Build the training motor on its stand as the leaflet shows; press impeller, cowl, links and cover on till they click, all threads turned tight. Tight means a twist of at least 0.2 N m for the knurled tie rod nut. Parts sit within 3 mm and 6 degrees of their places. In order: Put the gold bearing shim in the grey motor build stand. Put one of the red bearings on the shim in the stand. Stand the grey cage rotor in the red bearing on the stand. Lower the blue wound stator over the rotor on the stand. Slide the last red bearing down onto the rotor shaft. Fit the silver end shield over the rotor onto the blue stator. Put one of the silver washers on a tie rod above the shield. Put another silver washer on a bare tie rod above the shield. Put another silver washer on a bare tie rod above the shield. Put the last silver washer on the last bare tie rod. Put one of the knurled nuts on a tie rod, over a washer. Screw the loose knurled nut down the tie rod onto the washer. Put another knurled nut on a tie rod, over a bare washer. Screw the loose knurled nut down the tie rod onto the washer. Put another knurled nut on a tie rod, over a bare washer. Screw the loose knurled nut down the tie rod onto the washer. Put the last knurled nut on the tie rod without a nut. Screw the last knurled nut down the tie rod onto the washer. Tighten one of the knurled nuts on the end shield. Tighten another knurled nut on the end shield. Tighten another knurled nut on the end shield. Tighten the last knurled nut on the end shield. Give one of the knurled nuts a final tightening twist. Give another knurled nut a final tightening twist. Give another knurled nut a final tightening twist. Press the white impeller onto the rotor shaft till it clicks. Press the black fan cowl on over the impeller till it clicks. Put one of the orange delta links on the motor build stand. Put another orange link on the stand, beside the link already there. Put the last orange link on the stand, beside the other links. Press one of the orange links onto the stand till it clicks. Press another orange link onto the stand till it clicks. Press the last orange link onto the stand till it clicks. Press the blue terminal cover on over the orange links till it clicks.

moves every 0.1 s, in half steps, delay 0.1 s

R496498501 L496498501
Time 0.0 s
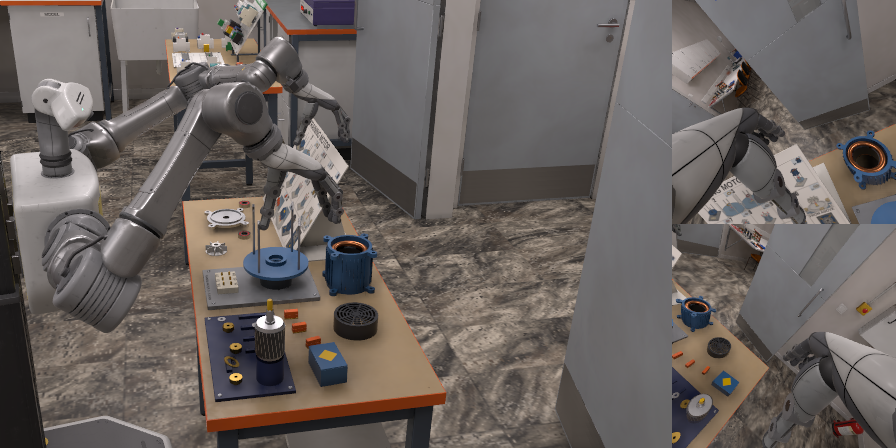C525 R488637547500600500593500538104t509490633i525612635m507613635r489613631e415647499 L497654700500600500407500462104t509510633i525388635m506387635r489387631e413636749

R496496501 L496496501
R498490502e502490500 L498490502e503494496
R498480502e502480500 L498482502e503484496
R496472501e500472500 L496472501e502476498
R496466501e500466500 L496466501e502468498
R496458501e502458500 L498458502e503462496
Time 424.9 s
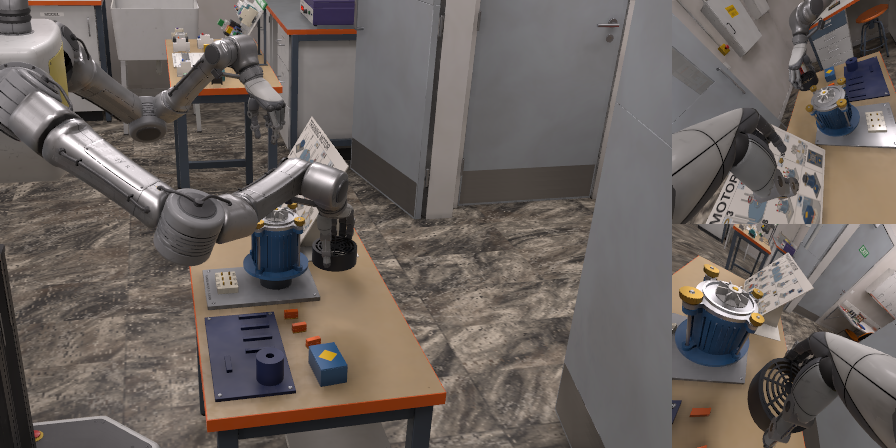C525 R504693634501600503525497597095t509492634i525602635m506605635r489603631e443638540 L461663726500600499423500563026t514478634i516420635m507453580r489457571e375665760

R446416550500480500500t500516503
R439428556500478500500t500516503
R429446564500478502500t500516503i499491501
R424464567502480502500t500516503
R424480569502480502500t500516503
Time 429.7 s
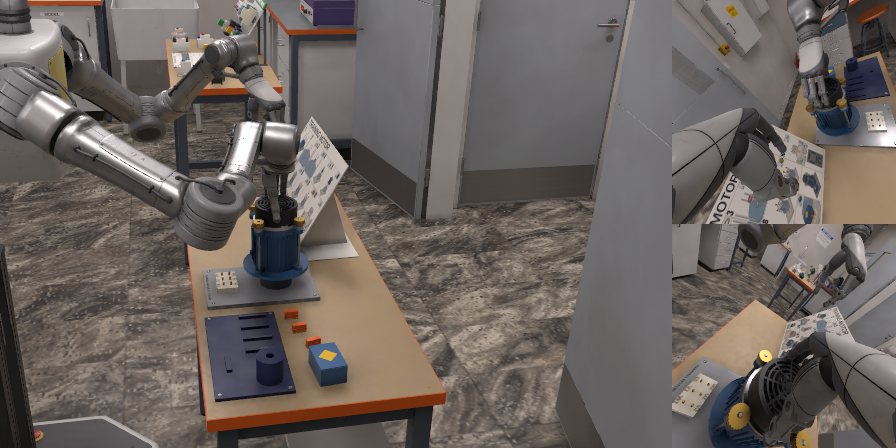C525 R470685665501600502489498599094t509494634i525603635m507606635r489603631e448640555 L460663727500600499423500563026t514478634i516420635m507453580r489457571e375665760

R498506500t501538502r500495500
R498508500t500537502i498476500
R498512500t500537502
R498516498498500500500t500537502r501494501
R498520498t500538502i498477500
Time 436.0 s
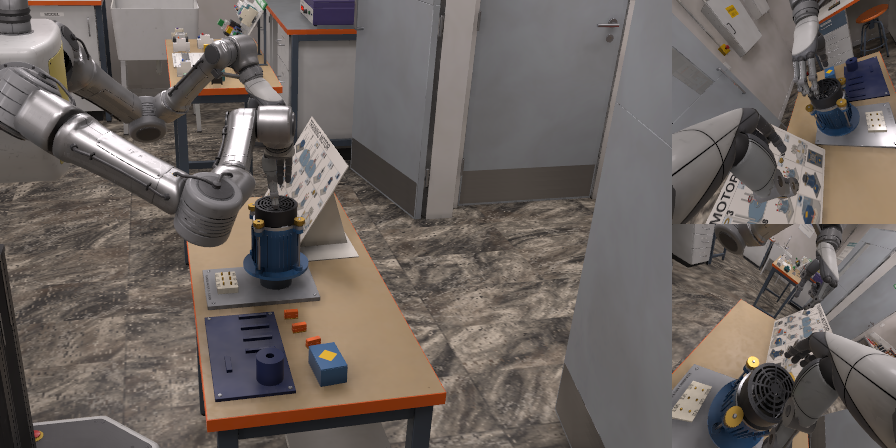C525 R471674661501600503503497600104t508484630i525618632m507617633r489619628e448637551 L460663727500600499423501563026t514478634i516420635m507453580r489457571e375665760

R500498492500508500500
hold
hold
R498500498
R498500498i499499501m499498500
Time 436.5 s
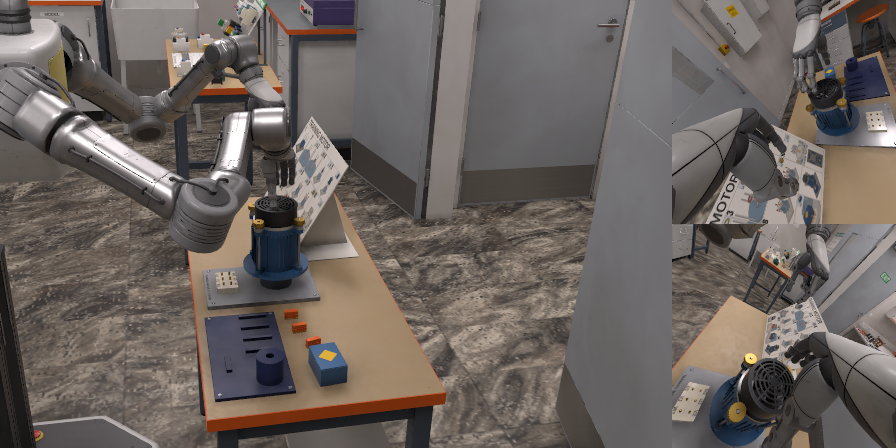C525 R472674659501600503511497599104t508485631i525618632m507617633r489619628e447638549 L461663727500600499423500563026t514478634i516420635m507453580r489457571e375665760

Rt500501500i497498501m498479499r499489502
Rt500503502i494496502m498447484r498460497
Rt501504502i493496501m500438459r500432470
Ri495496501m502458453r501442445
Rm502484466r503471453
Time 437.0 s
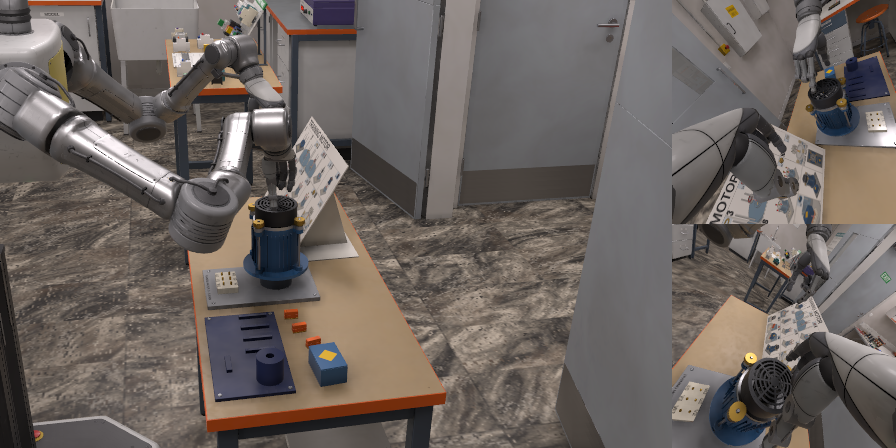C525 R472675659501600503511497599080t509488632i518613634m505554603r487557611e447638549 L461663727500600499423500563026t514478634i516420635m507453580r489457571e375665760

hold
Rr501499493
Rr500501496
Rr500501497
hold
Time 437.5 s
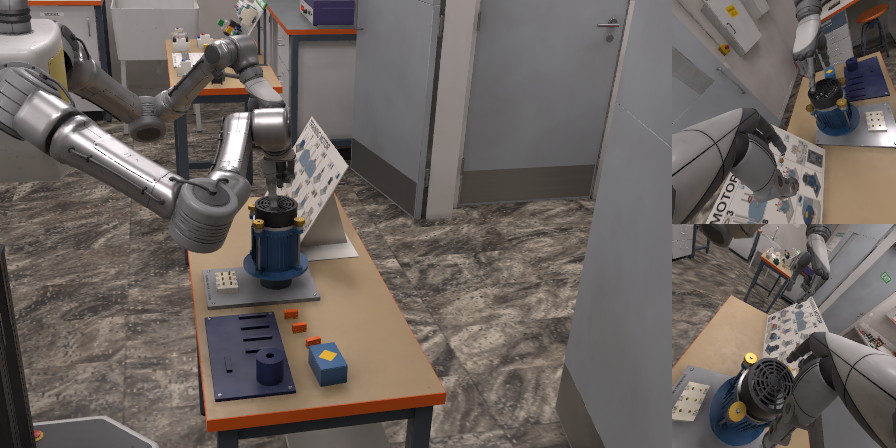C525 R472675659501600503511497599074t509490633i517612634m507547580r489544572e447638549 L461663727500600499423500563026t514478634i516420635m507453580r489457571e375665760

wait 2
R504498482502508498500t500504501i499495501
R510498465502518498500t501508501i499491501
R515498448502526500500t502510501i500489501
R519500439504532501500t502510500i500489500
R520502435504534499500t502510500i500490500
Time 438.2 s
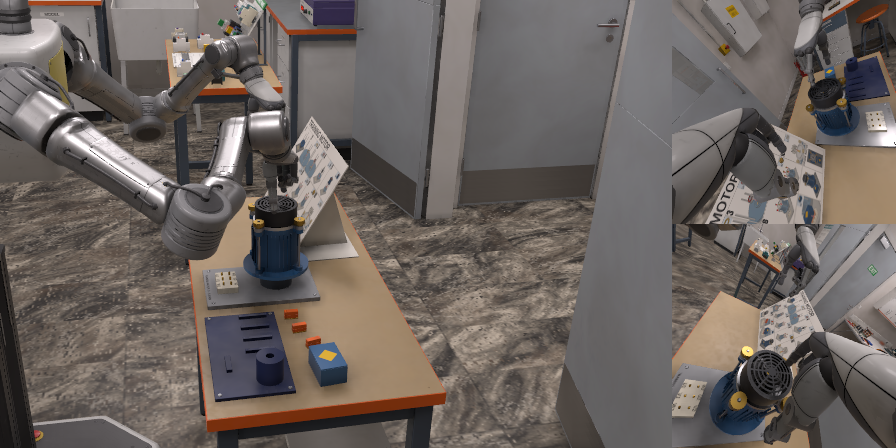C525 R474674653502600504522495597061t510497634i516603635m507547580r489544572e444639543 L461663727500600499423501563026t514478634i516420635m507453580r489457571e375665760

R520504437502536498500t502510500i500490500
R516514444502536498500t502510500i500490500
R514522452503536497500t502511500i500489500
R510534461503536497500t502510500i500495500
R509544469502536498500t501507500i500495500
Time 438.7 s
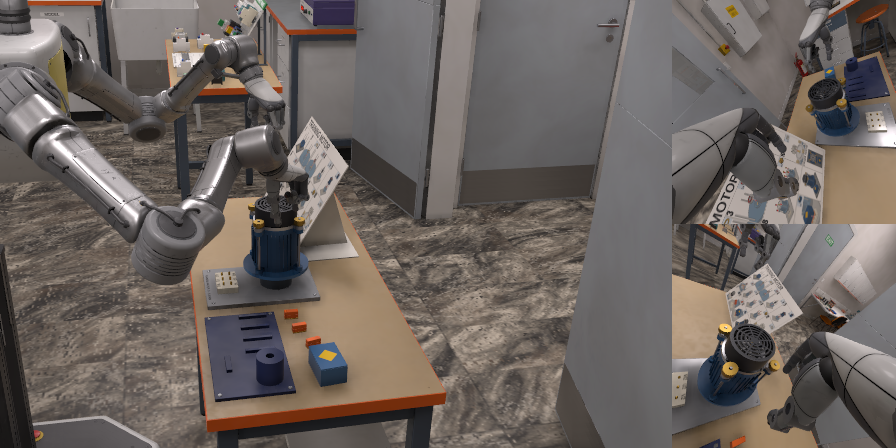C525 R480678638505600507553491584037t513513634i516586635m507547580r489544572e434645531 L460663726500600499423500563026t514478634i516420635m507453580r489457571e375665760

R505556478502536498500t500507499i501489499m500500499r500500499
R503564486501536496500t499496500i500499500m499500500
R500568490501534496500t500498500i500501500
R500570492501534496500t500503500i500498500
R500572492501536496500t501503500i500501500r500500501
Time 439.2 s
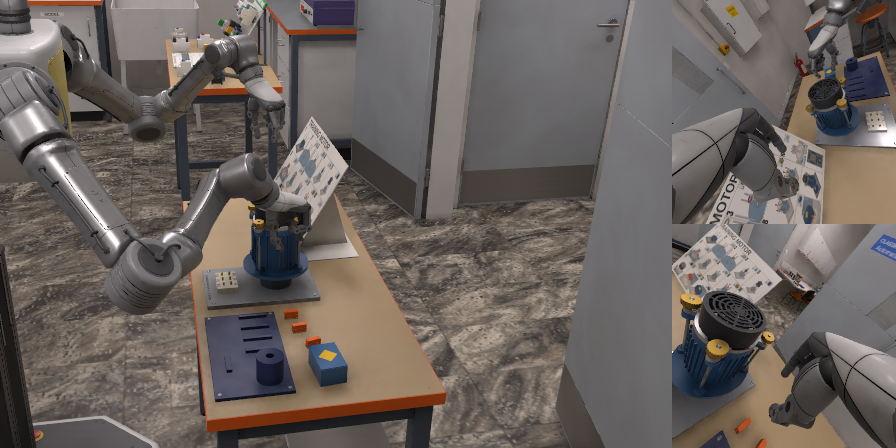C525 R482693632509599507578489562029t513518634i517580635m506547580r489544571e422661532 L461663726500600499423500563026t514478634i516420635m507453580r489457571e375665760

R500572492501536496500m501500500
R500572492501536496500
R499570494501536496500e457552540
R499572494501534496500e461546541
R499572494501528496500
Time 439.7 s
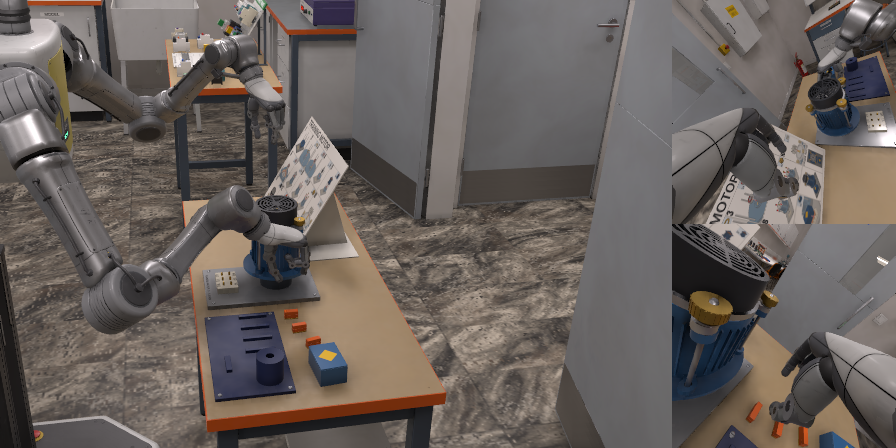C525 R483712629513599505593486533026t514521634i517581635m507547580r489544572e409678541 L460663727500600499423500563026t514478634i516420635m507453580r489457571e375665760

R499562496501516496500
R498548498498508498500
R498528500
R498510500500500500500
hold
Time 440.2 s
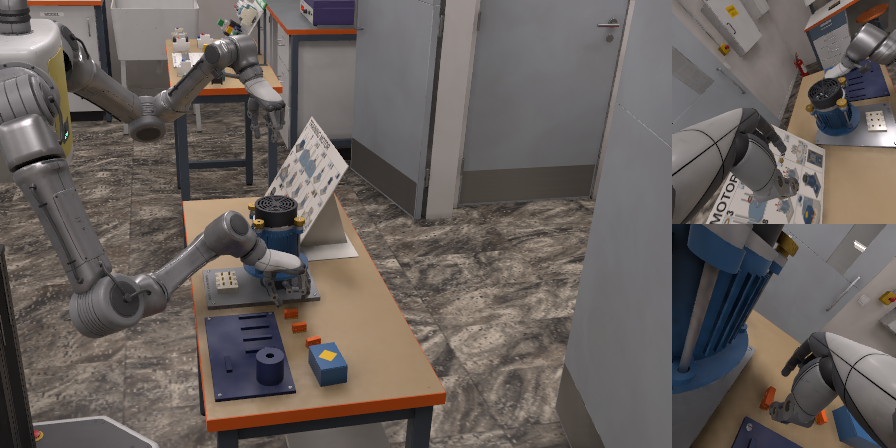C525 R483726628516599503597484518026t514521634i517581635m507547580r489544572e402685548 L460663727500600499423500563026t514478634i516420635m507453580r489457571e375665760

hold
R498496500
hold
hold
hold
R500516500
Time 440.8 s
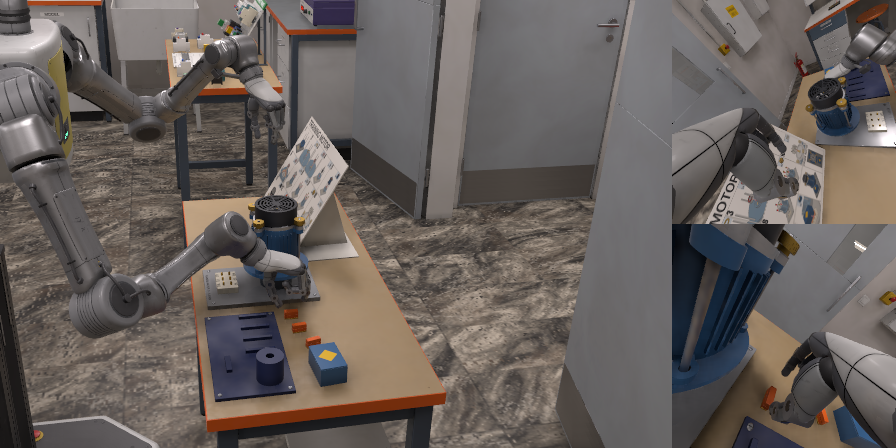C525 R483727628516599503597484519026t514521634i517581635m507547580r489544572e402685547 L460663727500600499423500563026t514478634i516420635m507453580r489457571e375665760

R500534500
R500538498
R498532498e499502504
R498518498
R498504498
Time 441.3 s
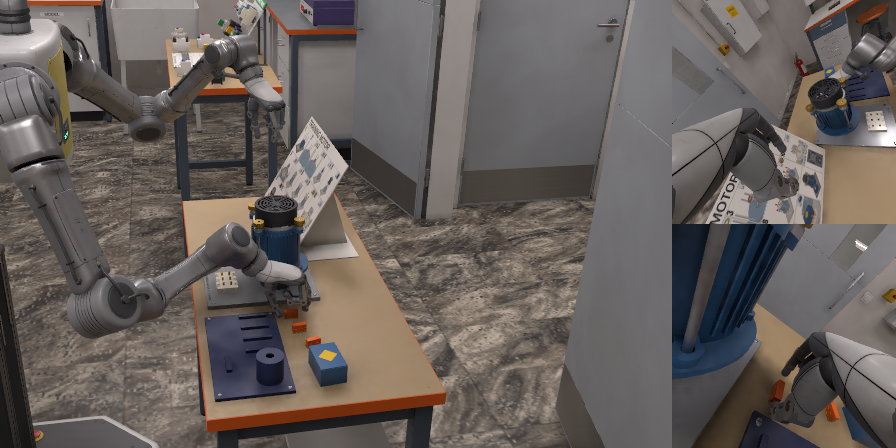C525 R483734629516599503597484519026t514521634i517581635m507547580r489544572e401686549 L461663727500600499423500563026t514478634i516420635m507453580r489457571e375665760

hold
Ri500499500
Rt501503500i500496500
hold
Ri500496500
Rt500503500i499496500
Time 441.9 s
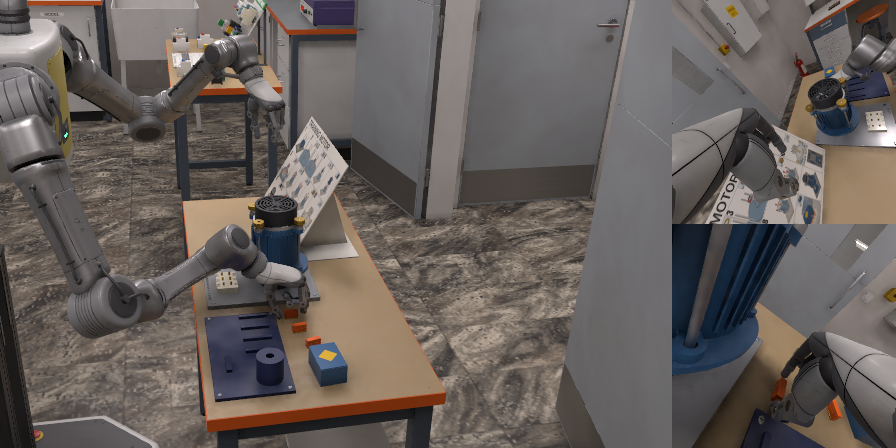C525 R483734628515599503597484519023t514523634i517577635m507547580r489544572e401686549 L460663727500600499423500563026t514478634i516420635m507453580r489457571e375665760

Ri499496500
Rt501503500i500496500
Rt500504500i500495500
Ri500495500
Rt500504500i500495500
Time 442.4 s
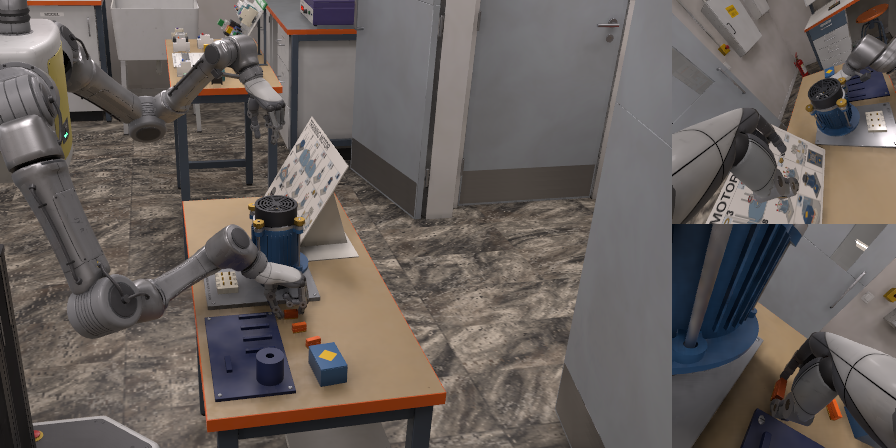C525 R483734628515599503597484519018t514525634i516572636m507547580r489544572e401686549 L460663727500600499423500563026t514478634i516420635m507453580r489457571e375665760

Ri501496499r500500499
Rt501512498i502489497m500500497r500500497
Rt502519495i503482494
Rt502520495m500500496r500500497
Rt502521495i503481494m500500497r500500497
Rt502520495m500500497r500500497
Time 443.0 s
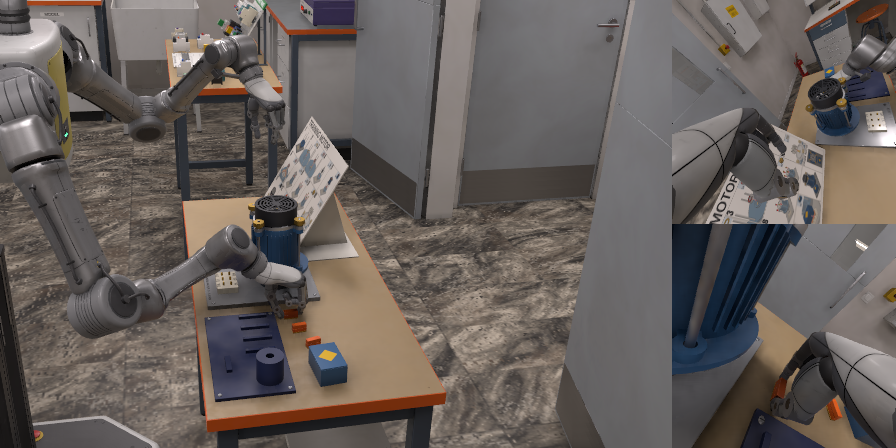C525 R483734628515599503597484519015t515526634i517569635m507547577r489544569e401686549 L460663727500600499423500563026t514478634i516420635m507453580r489457571e375665760

Rt502520495m500500497r500500497
Rt501520495m500500497r500501497
Rt502520495m500500497r500501497
R498498498t502520495m500500497r500501497
R498488498t502520495m500500497r500501497
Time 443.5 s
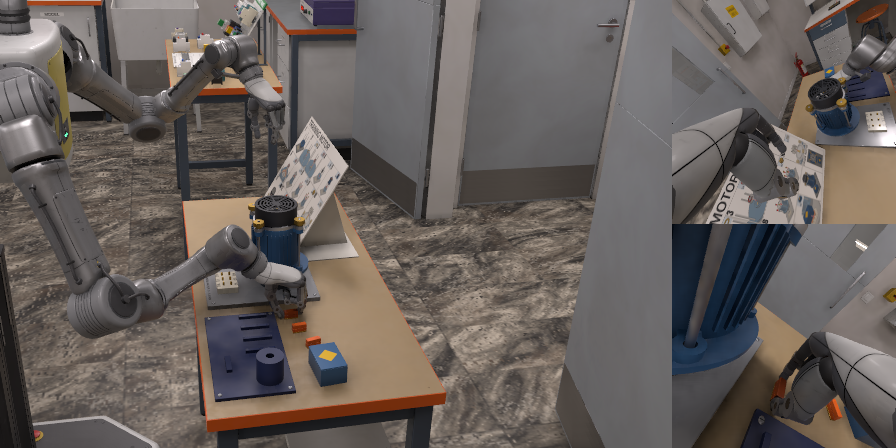C525 R483734628516599503597484519015t515526634i517569635m507547572r489545563e401686549 L460663727500600499423500563026t514478634i516420635m507453580r489457571e375665760

R496474499t502521495m500501498
R485462501t502521495m500501498r500501499
R471460502500498500500t502521495m500501499
R448470503t502520494
R427480507t502520494
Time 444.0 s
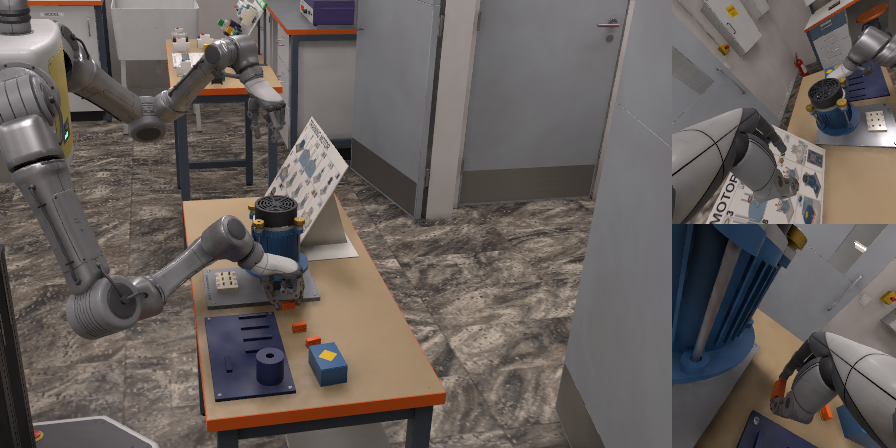C525 R480728629516599503597484519016t515527634i517569635m507548568r489546560e400685547 L461663727500600499423500563026t514478634i516420635m507453580r489457571e375665760

R412480518t502520494e462516498
R404480528500498500500t502520494e461518508
R409480544t502520495e466522525
R416480558t502520495e474524545
R429480573t502520495e482524564
